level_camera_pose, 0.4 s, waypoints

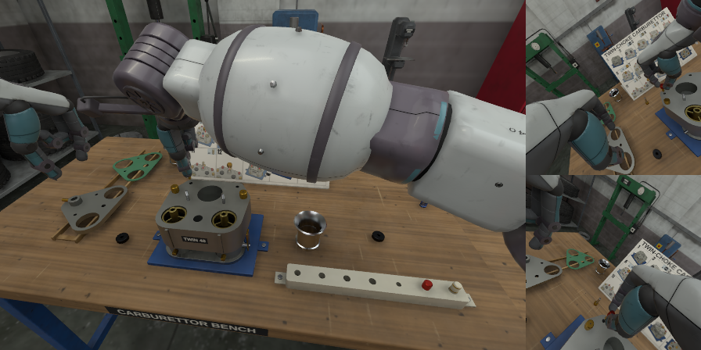R -167 288 439, -1 100 6, -16 -6 99, 0, tips 21 42 153, 25 70 155, 9 56 78. L -368 240 383, -1 100 0, -19 0 -98, 23, tips 21 -28 154, 23 -88 155, 8 -54 93. Camera 1284, -1 59 81, 100 1 0
R458572360499600506484494599000t500500500i500500500m500500500 L408560346499600500481500402023t500500500i500500500m500500500

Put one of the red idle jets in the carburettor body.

R458573360500600504484496599000t502511497i502489496
